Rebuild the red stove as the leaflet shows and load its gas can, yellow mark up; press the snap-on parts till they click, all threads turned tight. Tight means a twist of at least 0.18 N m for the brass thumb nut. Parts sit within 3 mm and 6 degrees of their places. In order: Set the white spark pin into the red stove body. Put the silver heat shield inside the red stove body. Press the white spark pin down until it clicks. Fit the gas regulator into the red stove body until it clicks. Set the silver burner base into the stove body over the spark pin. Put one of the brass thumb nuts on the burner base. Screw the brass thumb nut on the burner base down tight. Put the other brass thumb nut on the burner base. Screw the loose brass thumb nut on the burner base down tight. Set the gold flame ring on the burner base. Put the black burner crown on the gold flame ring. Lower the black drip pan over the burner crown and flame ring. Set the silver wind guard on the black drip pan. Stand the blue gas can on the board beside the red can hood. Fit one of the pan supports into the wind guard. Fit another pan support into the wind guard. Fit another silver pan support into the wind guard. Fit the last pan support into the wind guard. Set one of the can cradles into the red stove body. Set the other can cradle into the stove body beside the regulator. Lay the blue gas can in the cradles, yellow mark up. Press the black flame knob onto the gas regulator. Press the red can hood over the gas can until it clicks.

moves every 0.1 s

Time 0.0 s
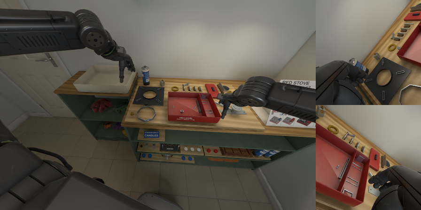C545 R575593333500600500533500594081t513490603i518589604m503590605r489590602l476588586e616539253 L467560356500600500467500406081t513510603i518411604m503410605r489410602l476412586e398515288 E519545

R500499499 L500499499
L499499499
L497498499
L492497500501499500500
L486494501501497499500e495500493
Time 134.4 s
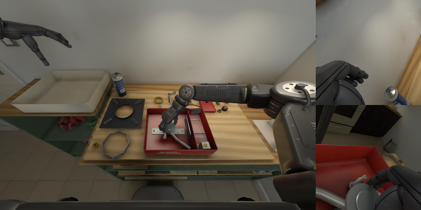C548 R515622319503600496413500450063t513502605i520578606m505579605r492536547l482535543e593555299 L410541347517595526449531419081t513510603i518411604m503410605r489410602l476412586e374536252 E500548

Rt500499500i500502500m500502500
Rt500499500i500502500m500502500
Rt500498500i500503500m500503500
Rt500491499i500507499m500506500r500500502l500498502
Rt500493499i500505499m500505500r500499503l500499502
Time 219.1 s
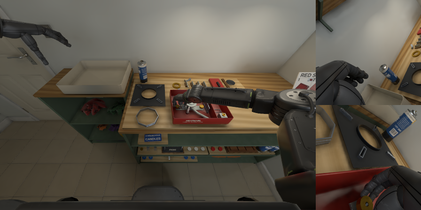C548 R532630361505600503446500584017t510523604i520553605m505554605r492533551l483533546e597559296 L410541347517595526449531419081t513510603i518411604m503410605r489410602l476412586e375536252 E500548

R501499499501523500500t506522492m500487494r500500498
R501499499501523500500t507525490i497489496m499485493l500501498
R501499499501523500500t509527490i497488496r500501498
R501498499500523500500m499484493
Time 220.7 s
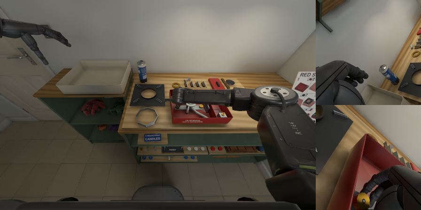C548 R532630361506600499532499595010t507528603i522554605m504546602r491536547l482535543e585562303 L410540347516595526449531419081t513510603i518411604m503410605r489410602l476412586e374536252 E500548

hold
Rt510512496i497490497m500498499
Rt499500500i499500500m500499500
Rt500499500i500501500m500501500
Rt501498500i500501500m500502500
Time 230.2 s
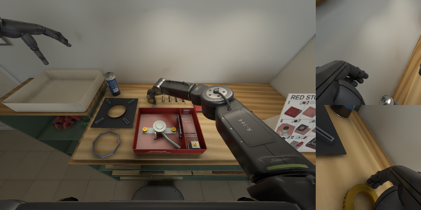C548 R490635382500600500451500587081t513493604i520586605m505587605r492534555l482533549e550567309 L410541347517595526449531419081t513510603i518411604m503410605r489410602l476412586e375536252 E500548

Ri500494500m500495500
Rt500506500i500496500m500495500
Rt500505500i500497500m500495500
Rt500506500i500495500m500495500
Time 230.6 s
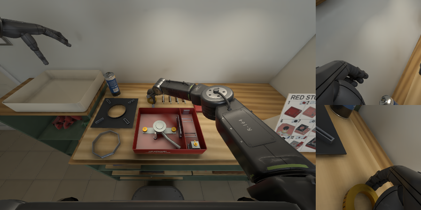C548 R490635382500600500451500587064t513503604i520578606m505581605r492534555l482532550e550567309 L410541347517595526449531419081t513510603i518411604m503410605r489410602l476412586e375536252 E500548

Rt500506500m500495500
Rt500501500i500501500m500495500
Rm500495500
Rm500495500
Rm500495500
Rt500505500i500498500m500498500
Rt500512500i499495500m500496500r500500498l500500498
Rt501518499i499492500m500493499
Rr500500497l501500498
Rt501517499i500492501m500491499l501500498
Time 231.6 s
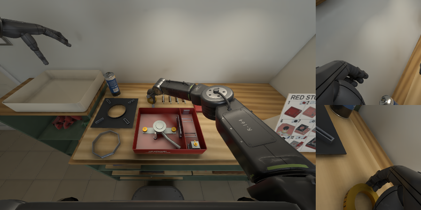C548 R490635382500600500451500587059t513506604i520578605m505576605r492533553l483533548e550567309 L410541347517595526449531419081t513510603i518411604m503410605r489410602l476412586e375536252 E500548

Rr500500498
Rt500516499i499491501r500500498l500500498
Rr500500498l500500498
hold
R501497499i499492500r500500498l500501498
R501489499
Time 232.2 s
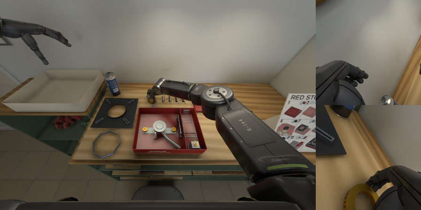C548 R490635382500600500451500587059t512505604i520578605m505576605r492533550l482533545e550567309 L410541347517595526449531419081t513510603i518411604m503410605r489410602l476412586e375536252 E500548

R502480498e504487502
R503472493500498500500r500501498l500501499e511479503
R504467486500496500500
R506461474500493500500
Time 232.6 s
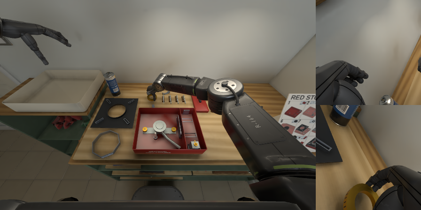C548 R490626380500600500448500586059t512505604i520578605m505576605r492534548l482534544e554561310 L410541347517595526449531419081t513510603i518411604m503410605r489410602l476412586e375536252 E500548

R508457463500490500500
R511456452500487500500
R512459445499485500500r500501499l500501499e544466491
R513468439499485500500
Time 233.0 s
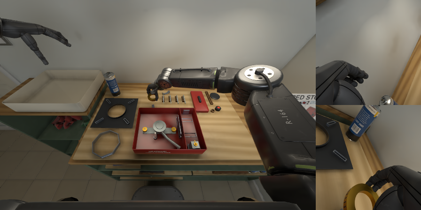C548 R493611364500600501436499577059t512505604i520578605m505576605r492535547l482535543e568549308 L410541347517595526449531419081t513510603i518411604m503410605r489410602l476412586e375536252 E500548

R514478435499485500500
R515488432499485500500
R515494431499485500500r499501500e537490484
R515498430499485500500
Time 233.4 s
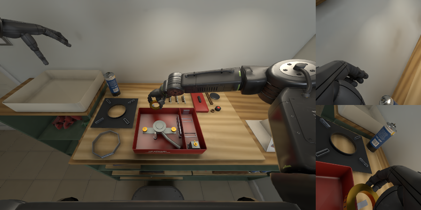C548 R498607342500600501424499565059t512505604i520578605m505576605r492535547l482535543e583543303 L410541347517595526449531419081t513510603i518411604m503410605r489410602l476412586e375536252 E500548

R515500431499485500500
R513504437499487500500
R511509447499489499500
R507517464499492499500
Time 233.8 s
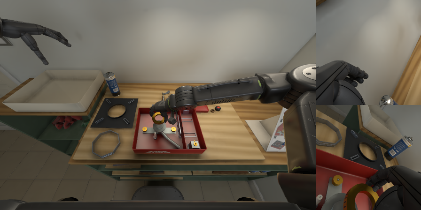C548 R501609324500600501416499554059t512505604i520578605m505576605r491536547l482535543e592543298 L410541347517595526449531419081t513510603i518411604m503410605r489410602l476412586e375536252 E500548

R504522481e504512500
R502519493e499509502
R501511498499500500500
R501503499
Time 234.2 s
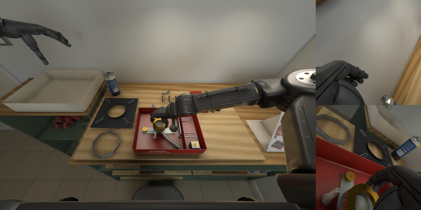C548 R502615319501600500414500551059t512505604i520578605m505576605r491536547l482535543e593546298 L410541347517595526449531419081t513510603i518411604m503410605r489410602l476412586e375536252 E500548

hold
hold
hold
R501502499
R501505498
